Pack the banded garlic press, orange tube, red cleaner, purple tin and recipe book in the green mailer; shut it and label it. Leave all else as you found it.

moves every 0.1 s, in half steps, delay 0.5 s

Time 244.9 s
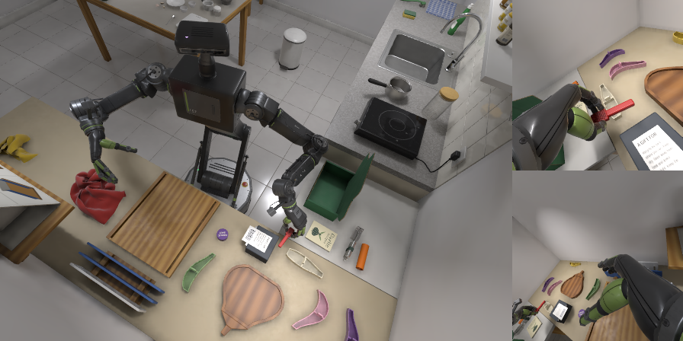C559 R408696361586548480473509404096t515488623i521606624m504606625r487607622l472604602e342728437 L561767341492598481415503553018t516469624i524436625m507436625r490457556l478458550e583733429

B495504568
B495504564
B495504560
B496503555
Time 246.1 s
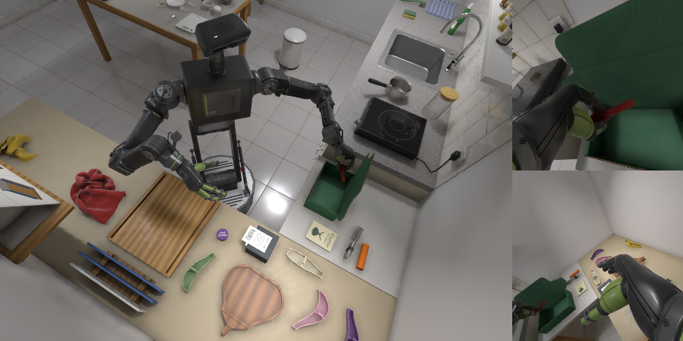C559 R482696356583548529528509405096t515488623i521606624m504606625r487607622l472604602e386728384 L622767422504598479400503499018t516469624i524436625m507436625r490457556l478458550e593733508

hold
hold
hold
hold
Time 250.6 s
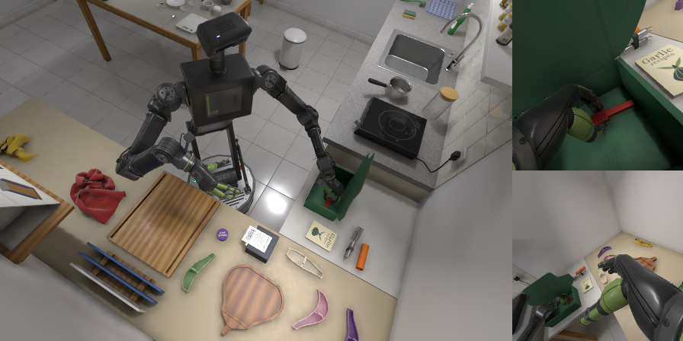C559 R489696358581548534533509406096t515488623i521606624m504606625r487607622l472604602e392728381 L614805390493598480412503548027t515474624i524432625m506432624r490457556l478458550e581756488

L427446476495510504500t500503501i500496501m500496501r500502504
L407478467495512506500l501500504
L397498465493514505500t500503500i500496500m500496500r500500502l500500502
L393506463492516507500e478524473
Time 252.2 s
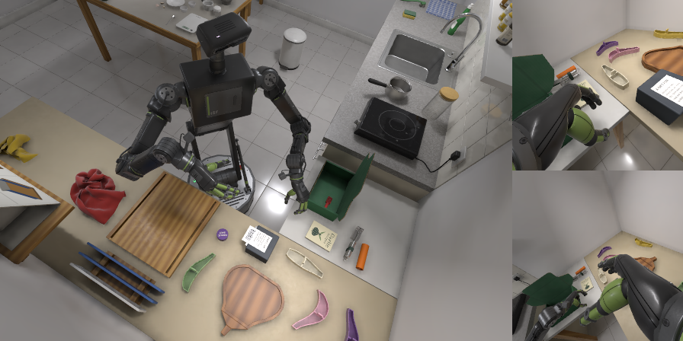C559 R489696358581548534533509406096t515488623i521606624m504606625r487607622l472604602e392728381 L553781367473592471433504575051t515486624i524420625m506420625r490460566l478461560e570762468

L397506465493528505500t500504500i500496500m500496500e460498459
L396510466493528505500e460496459
L398514467491526504500t501504500i500497500m500497500e455496461
L397520469491528504500
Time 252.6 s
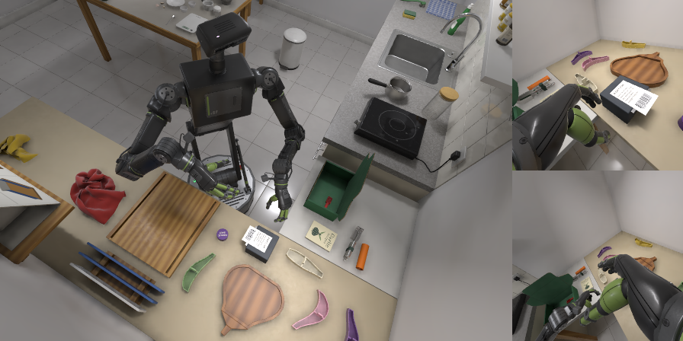C559 R489696358581548534533509406096t515488623i521606624m504606625r487607622l472604602e392728381 L533780359466590472445505584058t515490624i524417625m507417625r490460566l478461560e564764461

L402522472493528505500i500498500m500498500
L419520478494522503500
L440514485495516502500t500501500
L470506493
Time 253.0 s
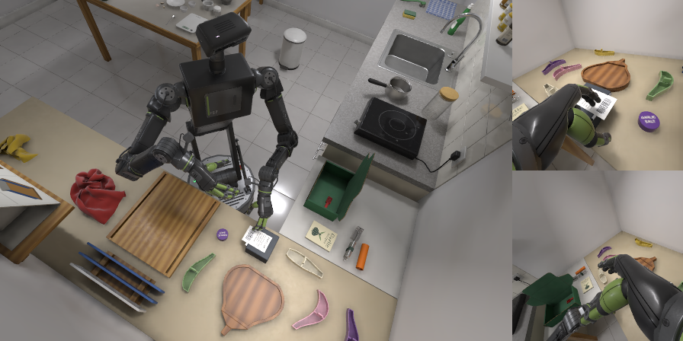C559 R489696358581548533533509406096t515488623i521606624m504606625r487607622l472604602e392728381 L510782350457587475463509593066t514493624i524413625m507413625r490460566l478461560e554764452

hold
L501498503
hold
L499502502
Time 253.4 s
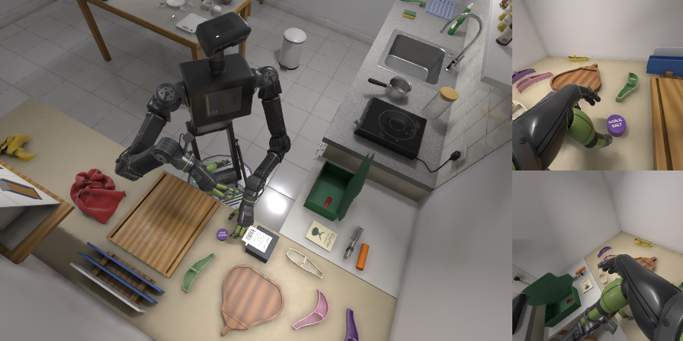C559 R488696358581548533533509406096t515488623i521606624m504606625r487607622l472604602e392728381 L487787343450584480483513598070t515496624i524411625m507410625r490460566l478461560e543763443

L494526499
L486550497
L486558497
R501498503 L489550499
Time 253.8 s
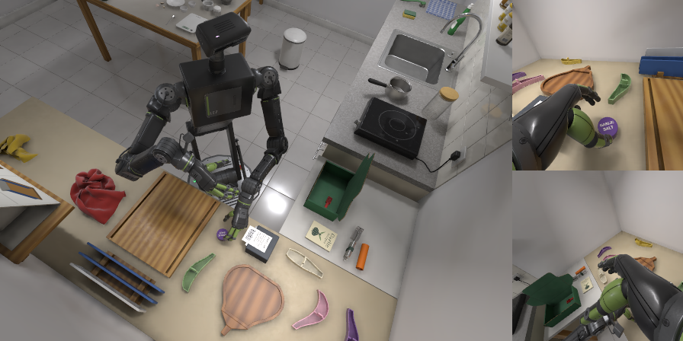C559 R489696358581548534533509406096t515488623i521606624m504606625r487607622l472604602e392728381 L485788343450584480485514598071t515497624i524410625m507410625r490460566l478461560e542763443

L495544502
L496536503t500494500i499506500m500506500
L499520502t500488500i499512500m500512500
L501508503t500488500i500512500m500512500
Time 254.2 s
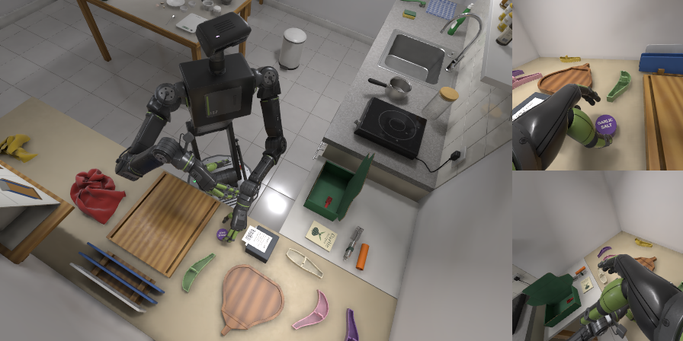C559 R488696358581548534533509406096t515488623i521606624m504606625r487607622l472604602e392728381 L482795342450584480485514598071t515497624i524410625m507410625r490460566l478461560e538764443

Lt500489500i500512500m500512500
L501500503t500490500i500505500m500505500
Lt500501500i500501500m499500500
Lt500486498i499507499m499505498r500500499l501500499
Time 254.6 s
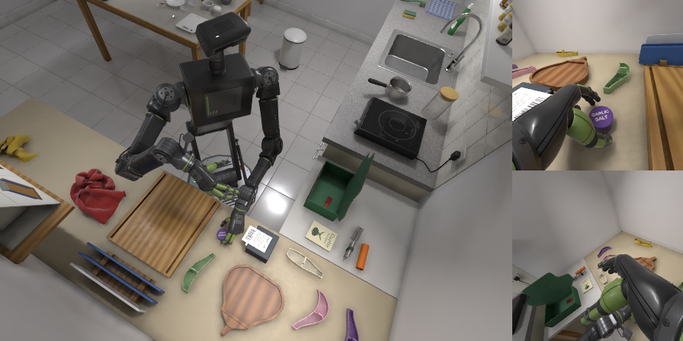C559 R488696358581548534533509406096t515488623i521606624m504606625r487607622l472604602e392728381 L481803341449584480485514598070t515496624i524411625m507411625r490460566l478461560e536765444

Lt502471493i498515497m499513496r500500497l501500497
Lt503461488i498521495m500519494
Lr500500497
Lt503461487i498523495m500520494r500500497l500500498
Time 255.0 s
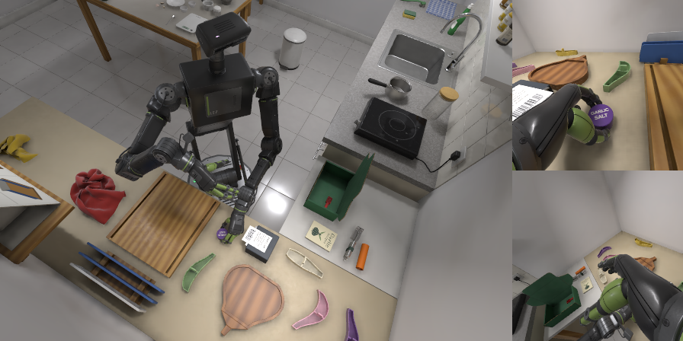C559 R488696358581548534533509406096t515488623i521606624m504606625r487607622l472604602e392728381 L481805341449584480485514598049t515486625i524422626m506423625r490460566l478461560e535765444

L503498504l500500498
Lr500500497l500500498
L503498504t502461487r500500497l501499498
hold
Lt502462488i498522495r500499498l500499498
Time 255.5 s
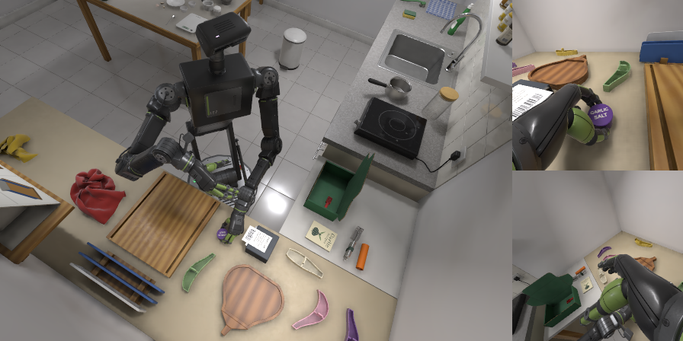C559 R488696358581548534533509406096t515488623i521606624m504606625r487607622l472604602e392728381 L481805341450584480485514598045t516483624i524423625m506424625r490460562l479460557e535765444

Lt502463488i498521495m499519494l500500498
L501482503t502464489i498520495m499518494r499499498
L501456503t502465490r499499499l500499498
L511428506i497519496m500518495e527486491
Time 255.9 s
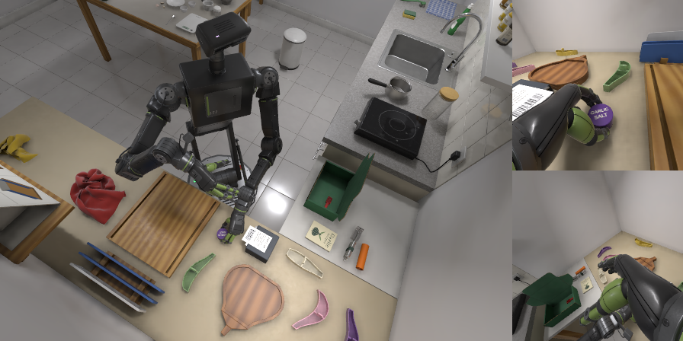C559 R488696358581548534533509406096t515488623i521606624m504606625r487607622l472604602e392728381 L481805341450584480485514598045t516484624i524423626m506425625r491460559l479460554e535766444

L529414513r500498499
L553418523500498500500
L577438533500496500500
L594454540499496502500
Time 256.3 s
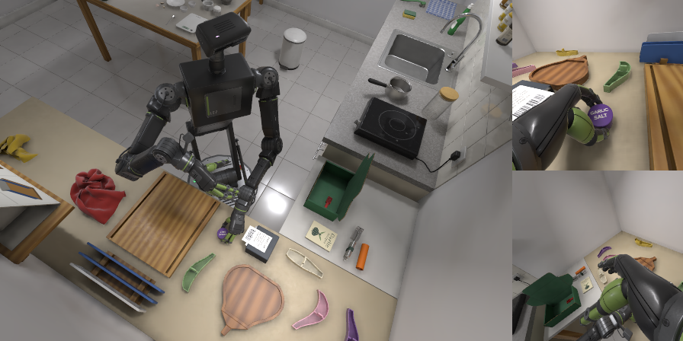C559 R488696358581548534533509406096t515488623i521606624m504606625r487607622l472604602e392728381 L481801341450584480484514598045t515484624i525424625m506425625r490459557l479459552e536765444

L600462543501496503500
L599466544502496501500
L600470543500496500500t503466490m500517494e573482547
L601474544500494500500e573478551
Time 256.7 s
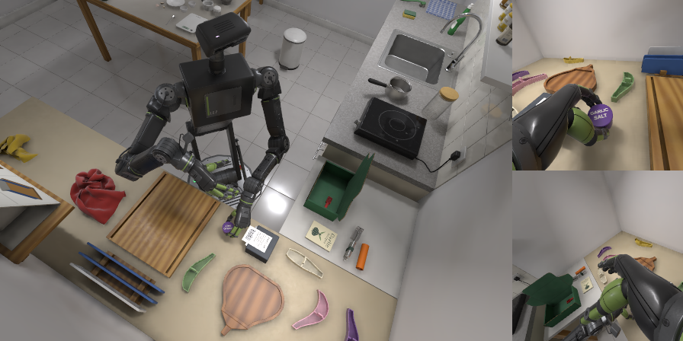C559 R488696358581548534533509406096t515488623i521606624m504606625r487607622l472604602e392728381 L489787345450584479483514598045t515484624i524424625m506425625r490457556l478458551e544763445

L603476544500494500500
L603478544500496500500
L603482544500496500500
L603486544500494500500
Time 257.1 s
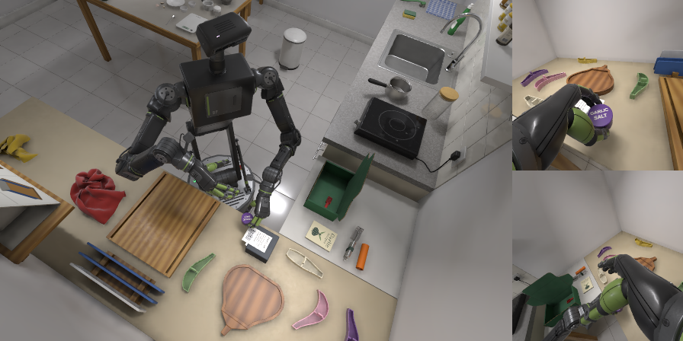C559 R489696358581548534533509406096t515488623i521606624m504606625r487607622l472604602e391728381 L513779354451584477479514597045t515484624i524424625m506425625r490457556l478458551e563761457

L601490544500494500500
L601494544500494500500
L603496544500494500500
L603502544500496500500
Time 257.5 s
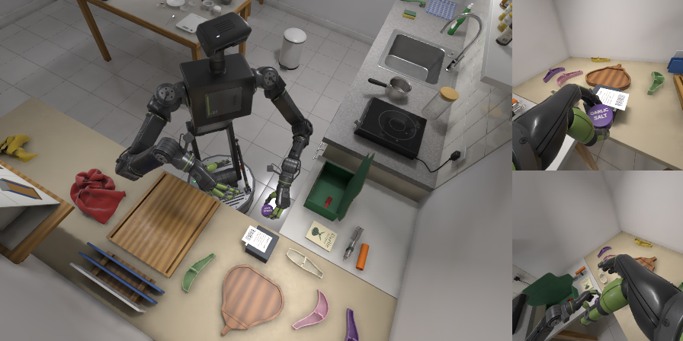C559 R489696358581548534533509406096t515488623i521606624m504606625r487607622l472604602e391728381 L535775364452584475475514596045t515484624i524424625m506425625r490457556l478458551e577756470

L603506544500496500500
L601508544500494500500
L599510544500494500500
L599516544500494500500
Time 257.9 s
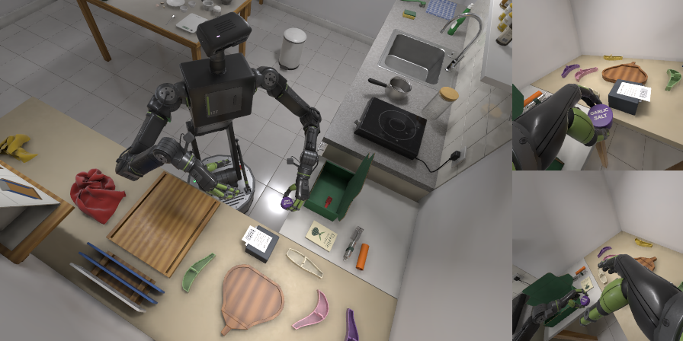C559 R489696358581548534533509406096t515488623i521606624m504606625r487607622l472604602e391728381 L557774373453584473471514595045t515484624i524424625m506425625r490457556l478458551e586750483

L599518544500494500500
L586518538500494500500
L568514531
L541508521
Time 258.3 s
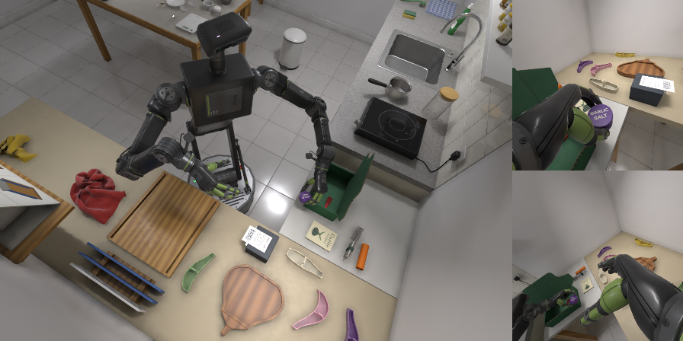C559 R489696358581548534533509406096t515488623i521606624m504606625r487607622l472604602e392728381 L579776382454584471468514594045t515484624i524424625m506425625r490457556l478458551e591743494

L518500509
hold
hold
hold
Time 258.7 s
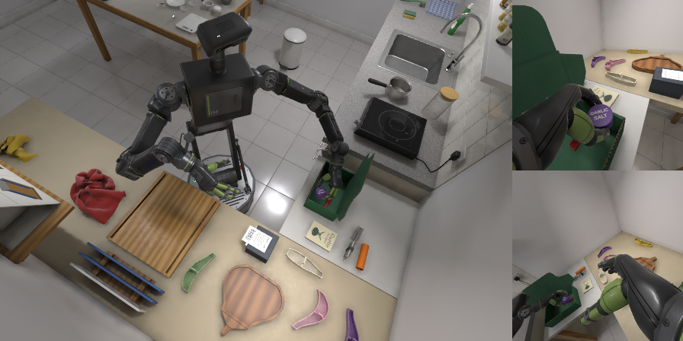C559 R489696358581548533533509406096t515488623i521606624m504606625r487607622l472604602e392728381 L598780390455584470464514592045t515484624i524424625m506425625r490457556l478458551e591741499

hold
L497498501
L496498500
hold
L495496502
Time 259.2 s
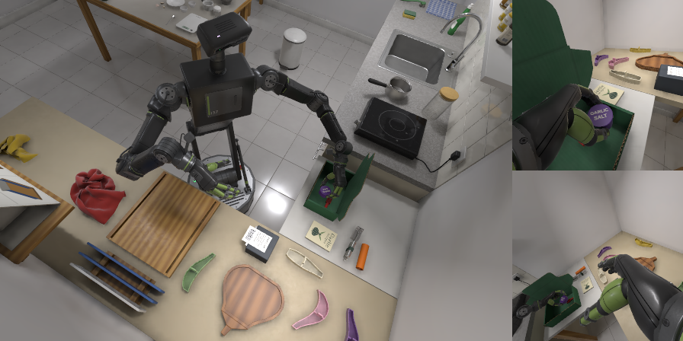C559 R489696358581548534533509406096t515488623i521606624m504606625r487607622l472604602e392728381 L601780391455584470464514592045t515484624i524424625m506425625r490457556l478458551e591741500

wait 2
L501524498
L502552496500502500500
L499570497
L499570502
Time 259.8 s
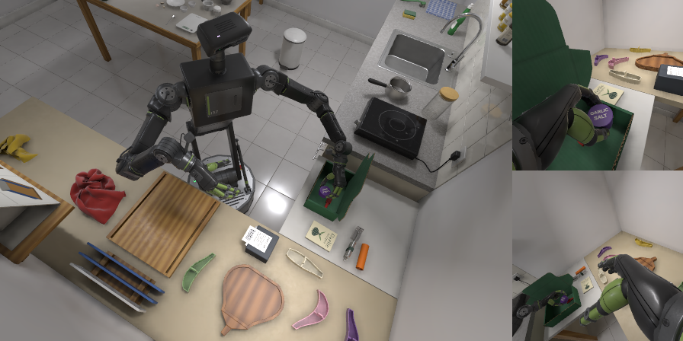C559 R489696358581548534533509406096t515488623i521606624m504606625r487607622l472604602e392728381 L600781390455584470464514592045t515484624i524424625m506425625r490457556l478458551e591741500

L498566504t504465490m499516495e483528485
L497556501
L497542501
L496530503t503473494i499514498m500512497
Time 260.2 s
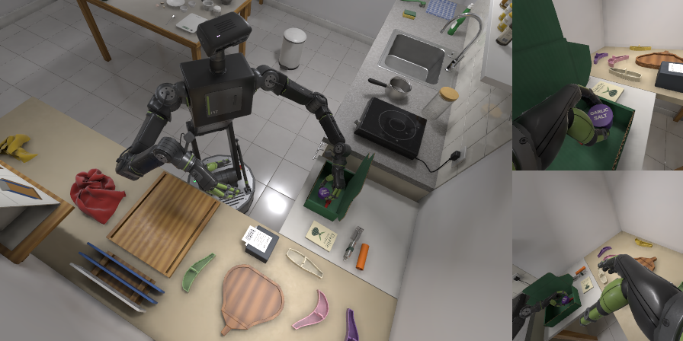C559 R489696358581548533533509406096t515488623i521606624m504606625r487607622l472604602e392728381 L601788390454584470465514593045t515484624i524424625m506425625r490457556l478458551e589746497

L499514502t501491499i500505499m500504499
L499502502t499501500i500499500m500499500
Lt498503500i500497500m500497500
Lt498505500i500496500m500495500
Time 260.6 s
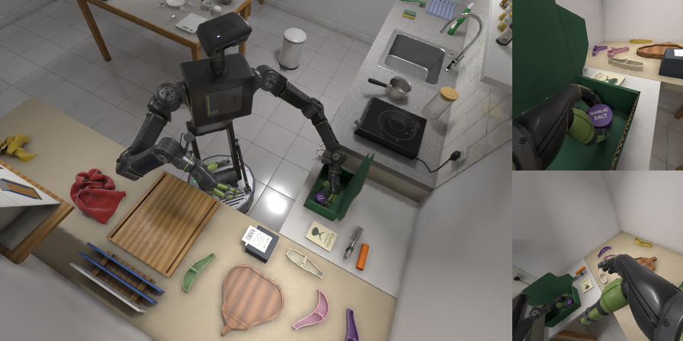C559 R489696358581548534533509406096t515488623i521606624m504606625r487607622l472604602e392728381 L601801390454584470465514593045t515484624i524424625m506425625r490457556l478458551e586751495

Lt499510500i500490500m500489500r500500503l500502504
Lt498510500i500492500m501492500r500501504l500501503
Lt498509499i500497500m501496500r500502507l501502506
hold
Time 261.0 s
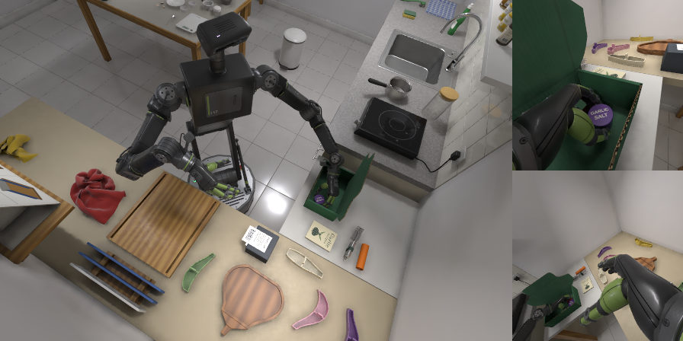C559 R489696358581548533533509406096t515488623i521606624m504606625r487607622l472604602e392728381 L601804390454584470465514593049t516486624i524421626m506423625r490457556l478458551e584753494

Lt497505499r500500503l500500503
L498480504r500500502l500500502
L498448504t497503500r500500502l500500502
L499414502t499498501
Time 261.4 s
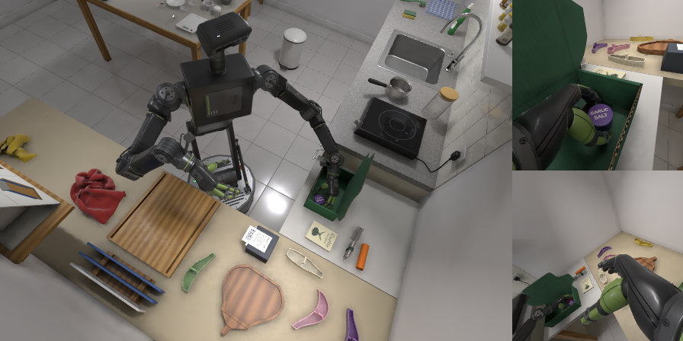C559 R489696358581548534533509406096t515488623i521606624m504606625r487607622l472604602e392728381 L601804390454584470465514593063t517492625i524413626m506414625r490458560l478460554e584753493

L497396501t501496501
L485390503500502500500r500501501
L464394508499504502500t501499500e527446525
L443406513499506502500t501498500i500501500m500502500
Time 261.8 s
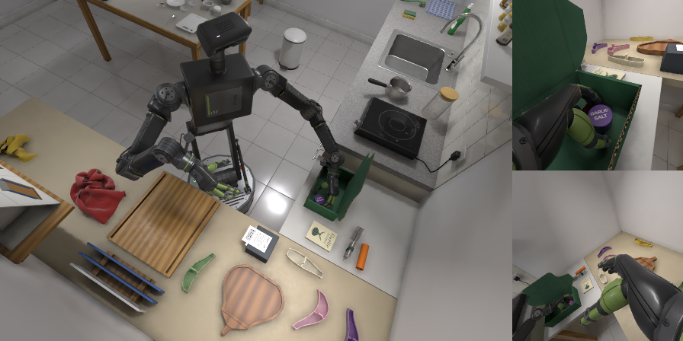C559 R489696358581548534533509406096t515488623i521606624m504606625r487607622l472604602e392728381 L601800390454584470465514593067t514496624i524415626m507415625r490459564l479461558e586751495

L425418519498510504500t501491500i499505500m500505500r500500498l500500499
L415424521498510504500t500497500i500501500m500502500r499500500l501500500
L412428522500510504500t500492500i500504500m500503500r500500499l500500499
L415428521500512504500t500496500i500502500
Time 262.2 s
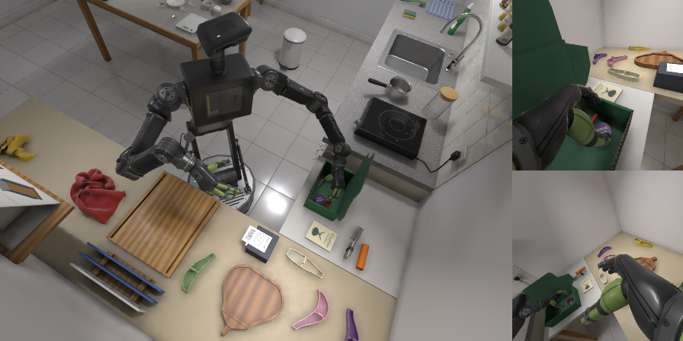C559 R489696358581548534533509406096t515488623i521606624m504606625r487607622l472604602e392728381 L597778391454584471466514593063t515493625i524415626m507415625r490460566l479461559e592740501

L415428521498512504500t500499500i500501500m500499500l500501500
L425436519498510504500t500505500i500497500m500497500r500500501l500500501
L440450516498508504500t500506500
L461468509
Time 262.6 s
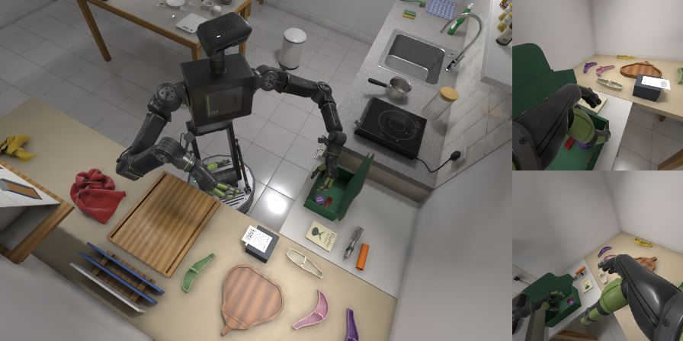C559 R489696358581548534533509406096t515488623i521606624m504606625r487607622l472604602e392728381 L583764394451583473471514595055t515488625i524417626m507418625r490460565l479461559e594732506

L484486505
hold
L499498502
hold
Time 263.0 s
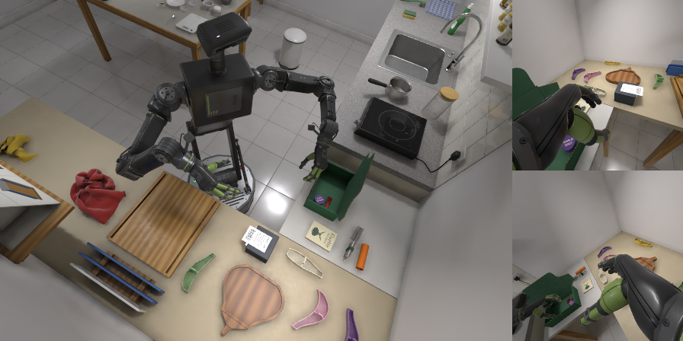C559 R489696358581548534533509406096t515488623i521606624m504606625r487607622l472604602e392728381 L565749399447581476478514597057t515489625i524417626m507417625r490460565l478461559e596725509

B502501505
B509505517
B517510533
B524514548
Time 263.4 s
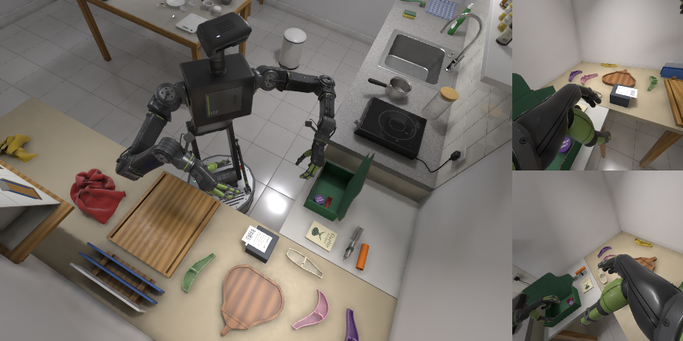C559 R489696358581548534533509406096t515488623i521606624m504606625r487607622l472604602e392728381 L563748399447581476479514597059t515490625i524416626m507416625r490460566l478461559e596725509

B530518559
B534521567
B536522570
B535521569
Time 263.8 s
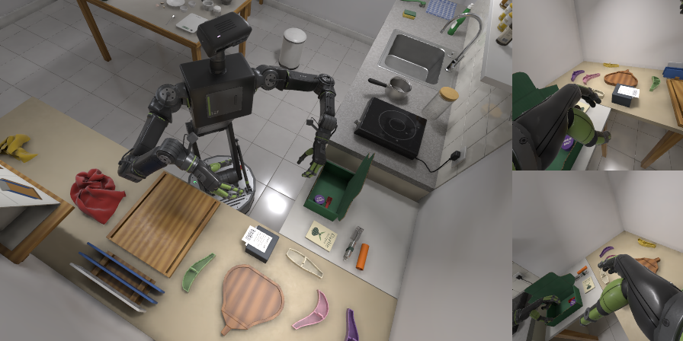C559 R494696358580547536536509407096t515488623i521606624m504606625r487607622l472604602e395728378 L566747402448581474475514596059t515490625i524416626m507416625r490460566l478461559e597725510

B531519562
L493496505500500500500 B526516552
B520512539
B512507523
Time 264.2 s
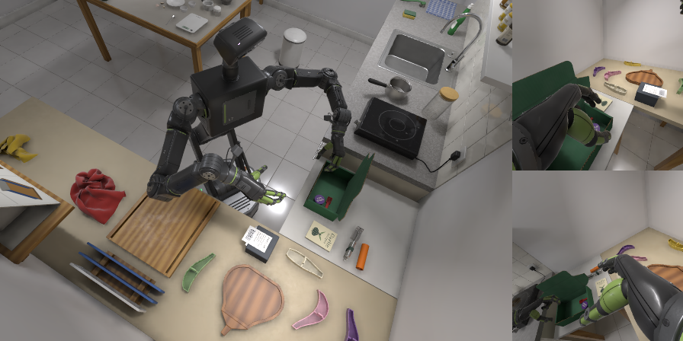C559 R530696355572548550553509415096t515488623i521606624m504606625r487607622l472604602e425728360 L593748412453581466458514590059t515490625i524416626m507416625r490460566l478461559e602725523

L494496499 B505502510
B507500513
B516501527
B526502544
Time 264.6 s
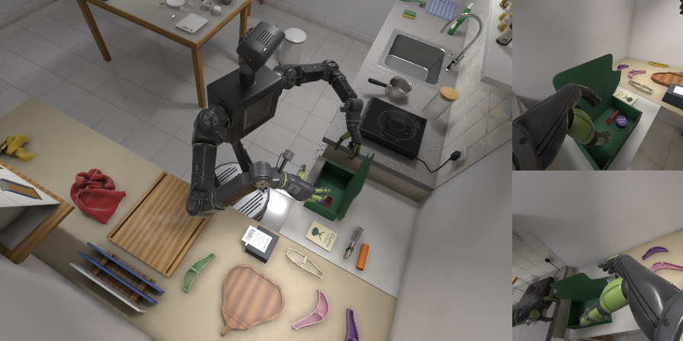C559 R566696361561548563567509427096t515488623i521606624m504606625r487607622l472604602e467728344 L618748428460581457442514581059t515490625i524416626m507416625r490460566l478461559e605724542

B534504556
B540505565
B542505570
B541505570
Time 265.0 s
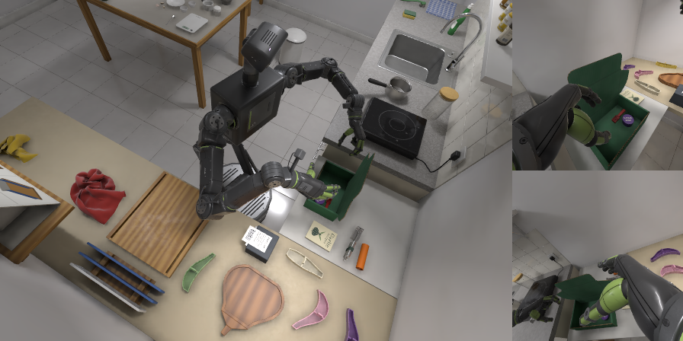C559 R572695363559548566571508430096t515488623i521606624m504606625r487607622l472604602e477728340 L621747433463581455438514577059t515490625i524416626m507416625r490460566l478461559e605725545

B538505565
B533504556
B525502543
B516501528
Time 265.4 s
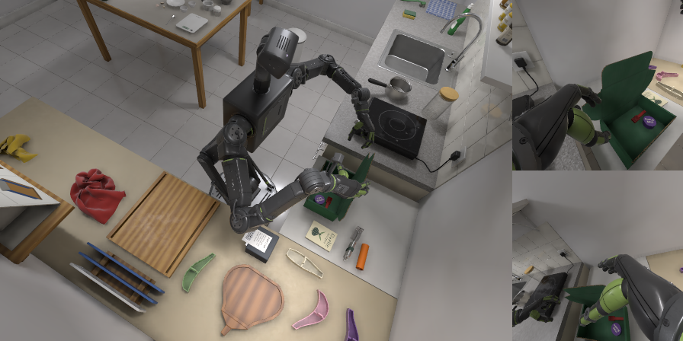C559 R606696369545548576583509445096t515488623i521606624m504606625r487607622l472604602e514728329 L640748446471581449425514565059t515490625i524416626m507416625r490460566l478461559e601725554

B507501512
hold
hold
hold
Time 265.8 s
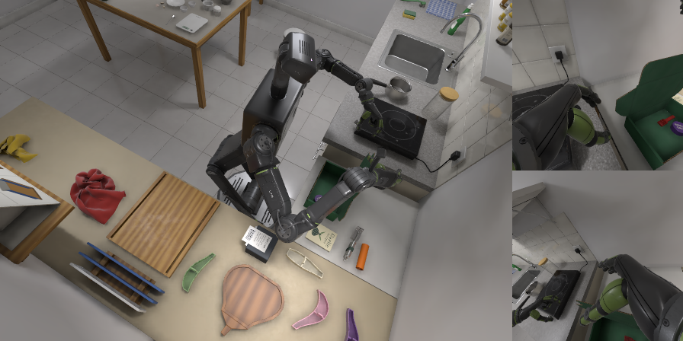C559 R632696380531548582591509460096t515488623i521606624m504606625r487607622l472604602e548728325 L653748462480581445415514551059t515490625i524416626m507416625r490460566l478461559e596724562

hold
hold
hold
hold
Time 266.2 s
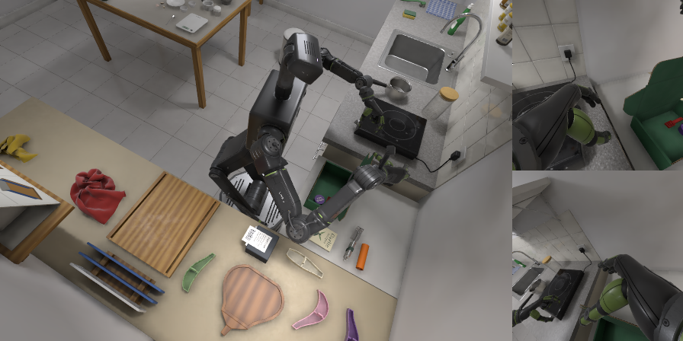C559 R634696382530548583592509461096t515488623i521606624m504606625r487607622l472604602e552728325 L653747465481581444414514549059t515490625i524416626m507416625r490460566l478461559e596724563

hold
hold
hold
R497498501502500501500
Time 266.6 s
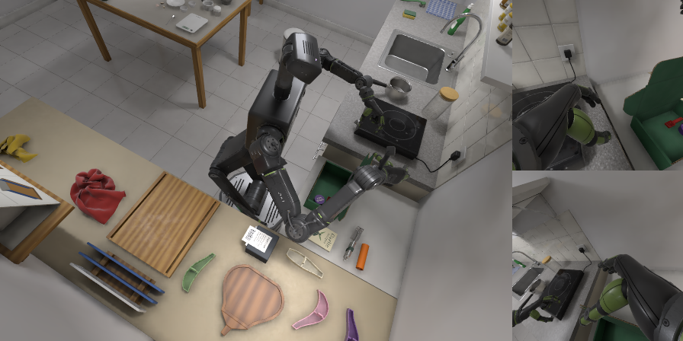C559 R635696382530548583592509461096t515488623i521606624m504606625r487607622l472604602e553728326 L654748465481581445414514549059t515490625i524416626m507416625r490460566l478461559e596725563

R495496506510498503500
R492494512520498506500e496506500
R488492519529498508500e488504496
R482488522538498513500e485504494
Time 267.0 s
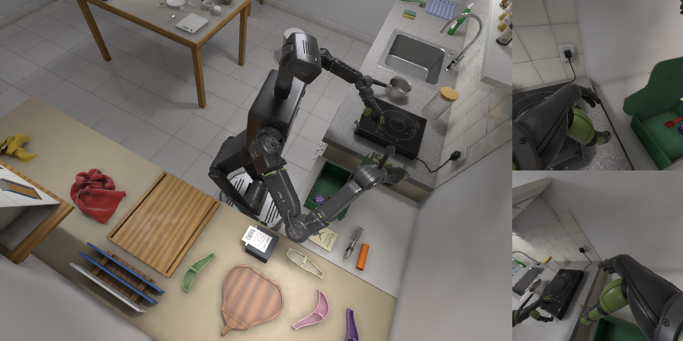C559 R635696382530548583592509461096t515488623i521606624m504606625r487607622l472604602e552728326 L654748465481581445414514549059t515490625i524416626m507416625r490460566l478461559e596725563

R479484523549496519500e483506493
R479480523558496523500e480510494
R477474522568494529500e478512495
R475468518576494535500e472508492
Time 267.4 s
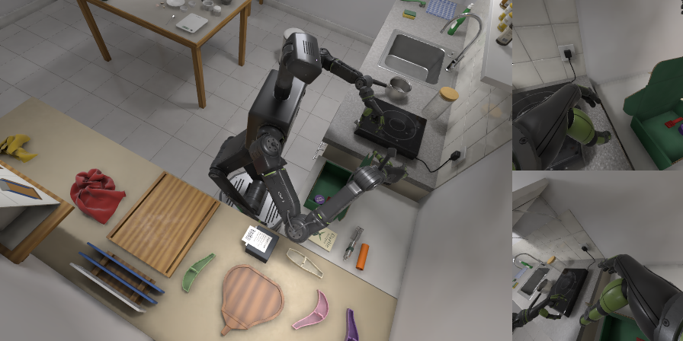C559 R634695385527538589592518464096t515488623i521606624m504606625r487607622l472604602e551729325 L654748465481581444414514549059t515490625i524416626m507416625r490460566l478461559e596725563

R475466509583494543500e469508491
R477462501590494551500e468508492
R483462489596492559500e468508492
R491466475601492566500e465508493
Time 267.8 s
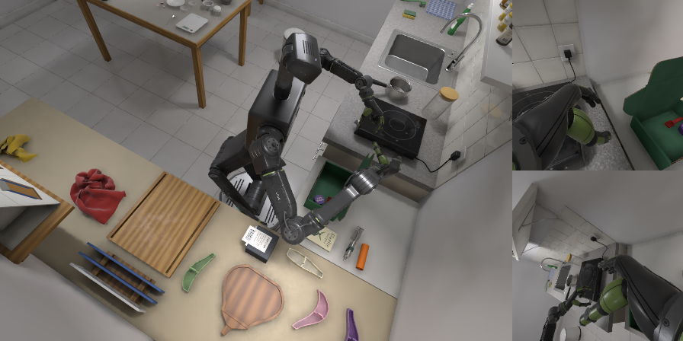C559 R630690390522508597588541477096t515488623i521606624m504606625r487607622l472604602e548730324 L654748465481581445414514549059t515490625i524416626m507416625r490460566l478461559e596725563

R499472463605490572500e465508493
R505480451609488577500e464506495
R514496442613488581500e463506494
R521510434615488582500e462506496
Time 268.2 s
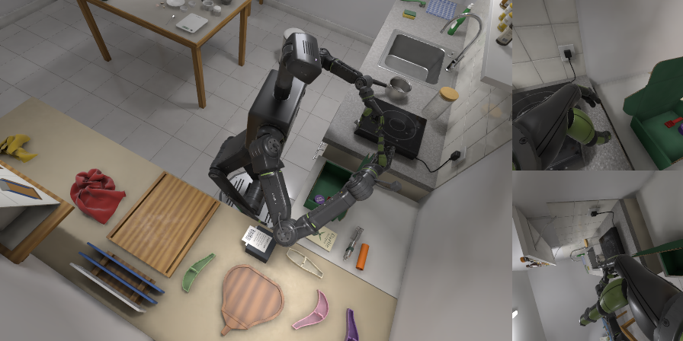C559 R625680391526449582563573526096t515488623i521606624m504606625r487607622l472604602e540732322 L654748465481581445414514549059t515490625i524416626m507416625r490460566l478461559e596725563

R524528431617486583500e462504496
R523544433616488580500
R523562438616490580500
R519574442615492578500
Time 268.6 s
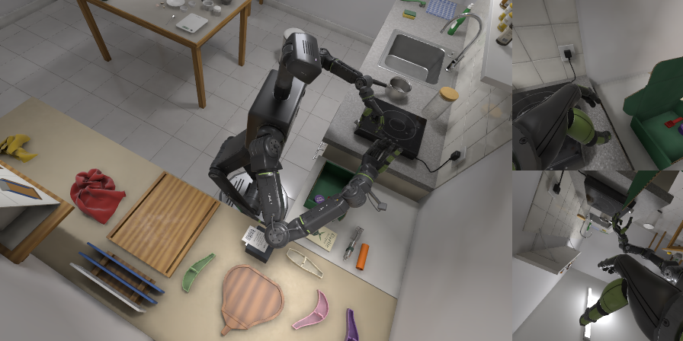C559 R628675379561427531519551584096t515488623i521606624m504606625r487607622l472604602e532733320 L654748465481581445414514549059t515490625i524416626m507416625r490460566l478461559e596725563

R513582448611496573500
R507588456606500569500
R501590464601502566500
R492588471593506559500
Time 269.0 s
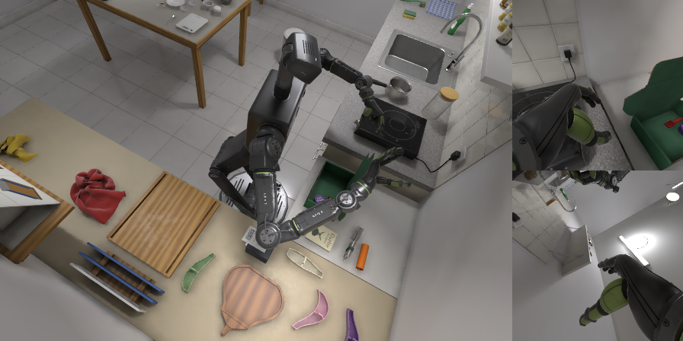C559 R635684364592463492501483599096t515488623i521606624m504606625r487607622l472604602e525733320 L654748465481581445414514549059t515490625i524416626m507416625r490460566l478461559e596725563

R487584477585510553500e477488497
R483576485576512549500e479486496
R480566490567514544500e483488498
R480558494557512538500
